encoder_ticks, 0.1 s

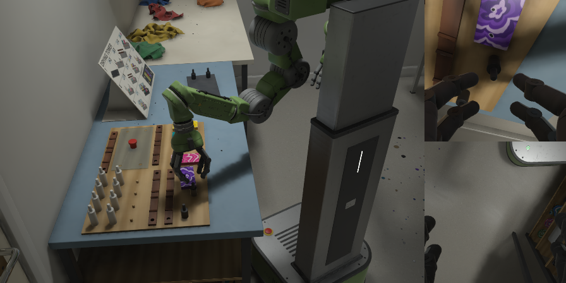R joints 24 -39 61 95 108 161 -6, 337 -310 23, 0 0 -100, 0 100 0, 126, tips 18 -74 147, 18 74 147, -18 74 147, -18 -74 147. L joints 95 -29 76 75 89 164 88, -15 547 90, -26 2 -97, -8 -100 0, 37, tips 18 27 147, 18 -26 147, -18 -26 146, -18 26 147. Torso joints 672. Base. Camera -884 898 887, 73 -36 -58, -47 -88 -5
2319,1608,2746,3124,3280,3883,1984,126,18,-74,147,18,74,147,-18,74,147,-18,-74,147,3129,1720,2913,2897,3057,3915,3044,37,18,27,147,18,-26,147,-18,-26,146,-18,26,147,672,0,0,2048

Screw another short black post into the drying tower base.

2319,1608,2747,3124,3279,3883,1984,126,18,-74,147,18,74,147,-18,74,147,-18,-74,147,3131,1723,2906,2899,3057,3915,3048,38,18,27,147,18,-27,147,-18,-26,146,-18,26,147,672,0,0,2048
